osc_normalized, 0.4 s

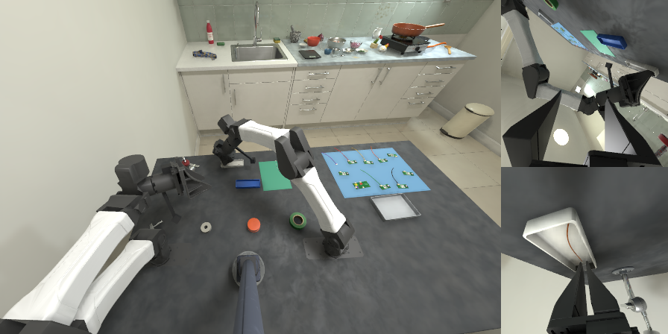R 456 100 818, 4 59 -81, -100 5 -1, 7. L 242 141 965, 45 -87 -18, 77 48 -41, 75. Camera -84 -3 1440, 63 -3 -77, -4 -100 0

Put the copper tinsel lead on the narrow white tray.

[-0.018, -0.016, 0.028, -0.018, 0.019, 0.003, 0.81, 0.000, 0.000, 0.000, 0.000, 0.000, 0.000, -1.00]
